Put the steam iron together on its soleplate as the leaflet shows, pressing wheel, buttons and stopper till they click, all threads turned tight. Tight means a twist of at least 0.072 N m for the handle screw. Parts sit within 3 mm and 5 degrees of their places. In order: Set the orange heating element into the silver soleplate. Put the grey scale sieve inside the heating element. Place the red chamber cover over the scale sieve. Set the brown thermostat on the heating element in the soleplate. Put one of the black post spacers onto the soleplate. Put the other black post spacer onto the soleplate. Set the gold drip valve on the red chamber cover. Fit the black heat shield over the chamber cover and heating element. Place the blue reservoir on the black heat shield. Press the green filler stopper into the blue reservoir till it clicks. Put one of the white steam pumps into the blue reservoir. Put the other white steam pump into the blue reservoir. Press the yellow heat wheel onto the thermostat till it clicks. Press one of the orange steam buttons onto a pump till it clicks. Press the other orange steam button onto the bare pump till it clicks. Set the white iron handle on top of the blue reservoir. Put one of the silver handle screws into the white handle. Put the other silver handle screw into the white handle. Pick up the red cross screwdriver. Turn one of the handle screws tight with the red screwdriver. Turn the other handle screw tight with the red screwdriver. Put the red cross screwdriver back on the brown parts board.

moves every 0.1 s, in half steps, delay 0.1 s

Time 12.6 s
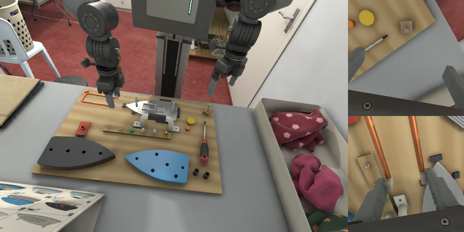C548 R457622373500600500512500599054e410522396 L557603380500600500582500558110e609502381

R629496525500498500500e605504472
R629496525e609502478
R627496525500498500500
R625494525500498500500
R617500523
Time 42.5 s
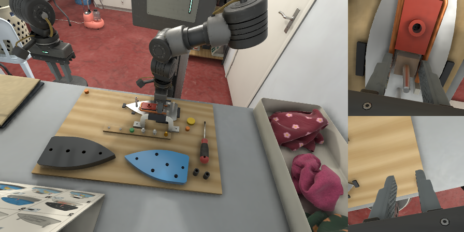C548 R414604376500600500401500513028e379509420 L499640383500600500508500600038e549538366

L500468502
L500446500
L500434498
L502426500
L502426500
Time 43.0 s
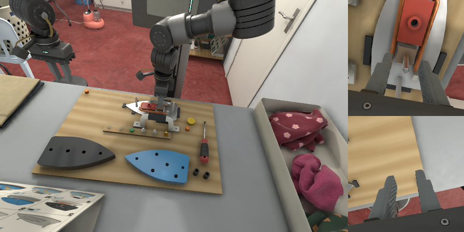C548 R414604376500600500401500513028e379509420 L500630383500600500508500600038e550532366

L506430492
L513440475
L528462451
L541488426
L552510406500500500497
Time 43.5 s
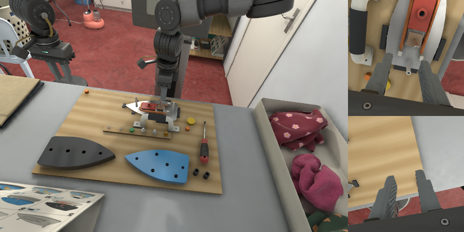C548 R414604376500600500401500513028e379509420 L502616379500600500508500600038e556520367

L558520398e558510492
L562524393e552510494
L562524391
L562522391
L562522391
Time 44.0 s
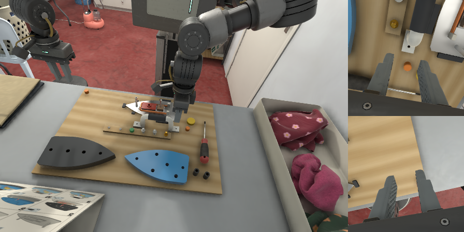C548 R414604376500600500401500513028e379509420 L515620355500600500508500600035e569522365

L562522393500500500497
L560524393
L560522393
L560520389
L558520396e476544495
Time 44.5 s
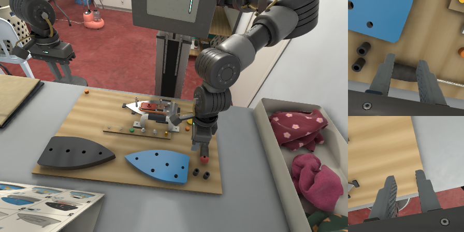C548 R414604376500600500401500513028e379509420 L531626327500600501508499600032e573528364

L554522400e464558493
L543526424e460562496
L526528453
L511524478498500498500
L504514492
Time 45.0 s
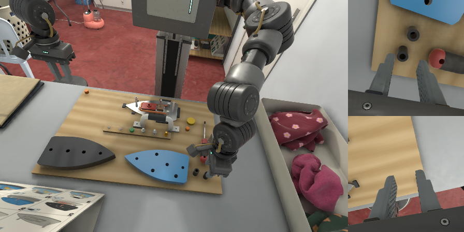C548 R414604375500600500401500513028e379509420 L541632309499600501508499600032e565540364

hold
hold
hold
L498512500
L500524500
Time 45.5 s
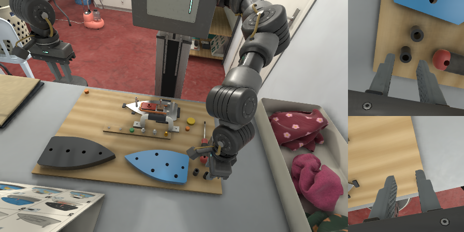C548 R414604376500600500401500513028e379509420 L542633308500600500508500600032e563542364

L500532500
L502530500
L500526500
L500520500
L500512500
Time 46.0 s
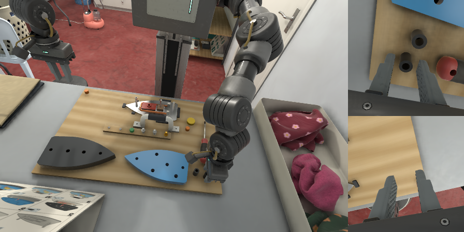C548 R414604376500600500401500513028e379509420 L542640308500600500508500600032e562547364

hold
hold
hold
L500498500500500500479
hold
hold
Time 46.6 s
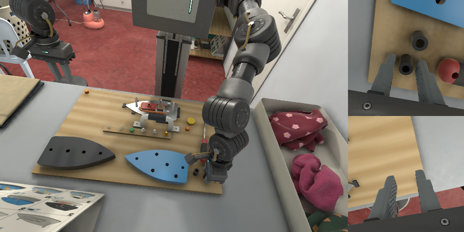C548 R414604376500600500401500513028e379509420 L542641308500600500508500600029e561548364

hold
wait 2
L500488502
L500468502
L496450512
L489444532
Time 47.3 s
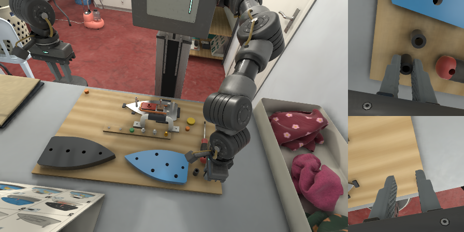C548 R414604376500600500401500513028e379509420 L542637308500600500508500600016e562546364

L478450559
L469464585
L460476606
L455482616
L453482622
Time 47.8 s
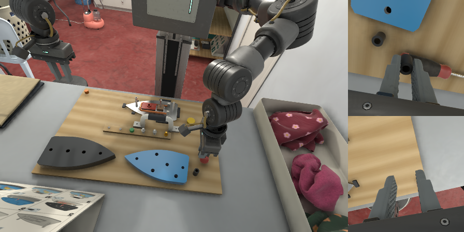C548 R414604376500600500401500513028e379509420 L535628326500600499508501600016e575534364

L455484622
L455484622
L453484622
L453484622
L451484624e458470502
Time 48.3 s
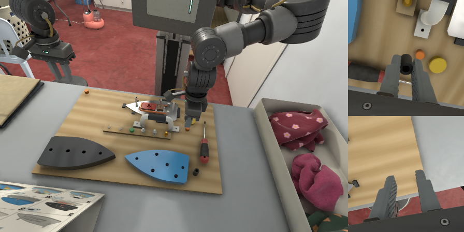C548 R414604376500600500401500513028e379509420 L524624354500600499508501600016e579531364

L455484622e450468502
L457484616e444472502
L466494593e448492502
L477510563
L489518530
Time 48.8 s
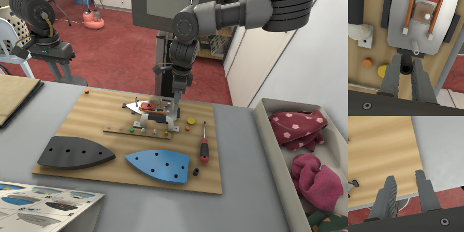C548 R414603376500600500401500513028e379509420 L515621378500600499509501600016e568525365

L494514512
hold
hold
hold
L500500500
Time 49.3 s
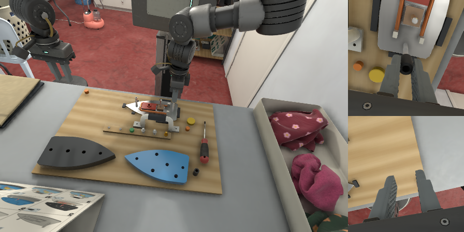C548 R414604376500600500401500513028e379509420 L513623382500600500508500600016e565527365

L502504498
L502508500
L500510500
L500508500
L500508500
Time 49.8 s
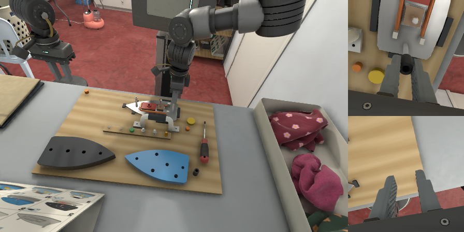C548 R414604376500600500401500513028e379509420 L513624382500600500508500600016e565528365

L500506500
L500506500
L500504500
hold
hold
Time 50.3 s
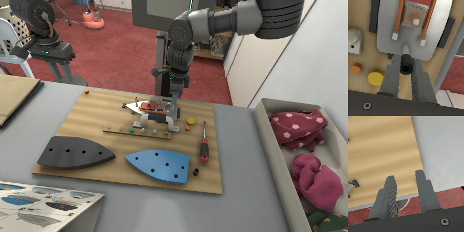C548 R414604376500600500401500513028e379509420 L513626382500600500508500600016e564530365

hold
L500512500
L500522500
L500532502
L500532500
L500534500
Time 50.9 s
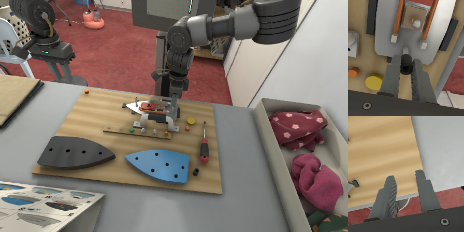C548 R414604376500600500401500513028e379509420 L513629382500600500508500600016e564532364

L502532500
L502532502
L500528500
L500522500
L500516500
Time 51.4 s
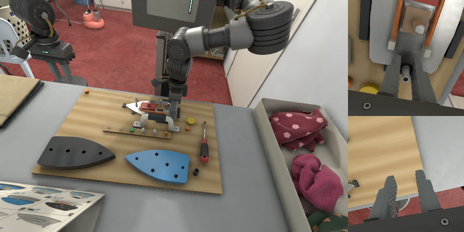C548 R414604376500600500401500513028e379509420 L513637382500600500508500600016e563539364

hold
L500504500
hold
hold
L500502500500500500510
L500502500500500500506
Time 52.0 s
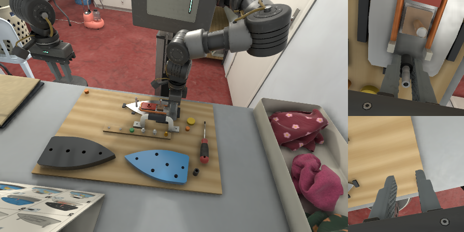C548 R414603376500600500401500513028e379509420 L513639382500600500509500600016e563541364

hold
hold
L500488502
L500466502
L500444500
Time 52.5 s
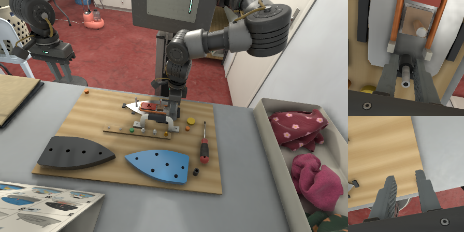C548 R414604376500600500401500513028e379509420 L513638382500600500509500600022e563541364

L500430498
L504426494
L505430482
L512448457e530452505
L519474425e538472502
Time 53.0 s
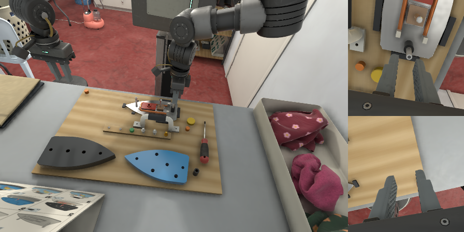C548 R414604376500600500401500513028e379509420 L514624381500600500509500600022e566529365

L528496399500500500504e544492500
L533510383e540506498
L535514376500500500507e530510499
L535514374e516508499
L535514376500500500503
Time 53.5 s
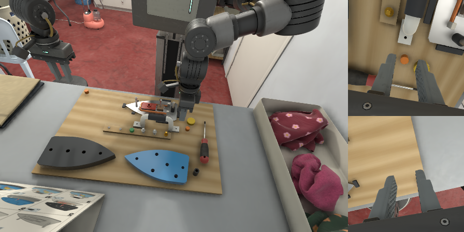C548 R414603376500600500401500513028e379508420 L520622358500600500509500600029e574526365

L533514375
L533514375
L533516375498500500500
L533518381
L530526389
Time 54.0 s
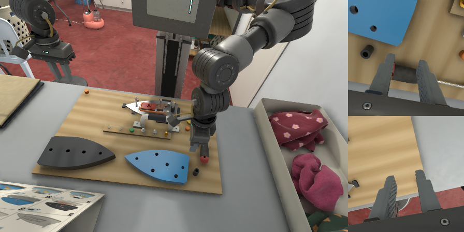C548 R414604376500600500401500513028e379509420 L529625325500600501508499600032e571530364

L523532415
L512538449e450554500
L503532480e474540501
L500520496e490524500
hold
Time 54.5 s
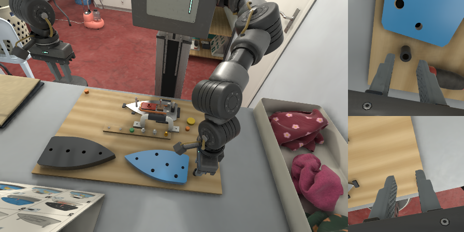C548 R414604376500600500401500513028e379509420 L533633311500600501509499600032e559541364

hold
hold
L500514502
L500526500
L500534502
